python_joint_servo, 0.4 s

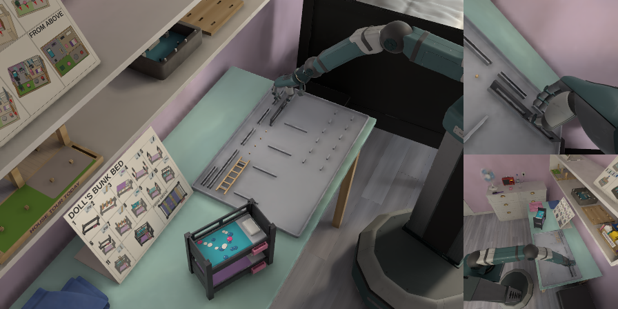R joints 80 77 61 4 -6, 200 -700 67, -6 -2 -100, 27 -96 0, 19, tips 15 30 125, 24 64 126, 6 64 125. Torso joints 757. Base. Camera 1421 298 1508, -45 -48 -75, -72 69 -1
arm.servo_j([1.389, 1.352, 1.070, 0.073, -0.110])
arm.gripper.move(0.019)
arm.move_thumb(0.015, 0.030, 0.125)
arm.move_index(0.024, 0.064, 0.126)
arm.move_middle(0.006, 0.064, 0.125)
torso.move(0.757)
base.move(0.000, 0.000, 0.000)

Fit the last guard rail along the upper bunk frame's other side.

arm.servo_j([1.388, 1.406, 1.027, 0.061, -0.116])
arm.move_index(0.023, 0.063, 0.126)
arm.move_middle(0.006, 0.063, 0.125)
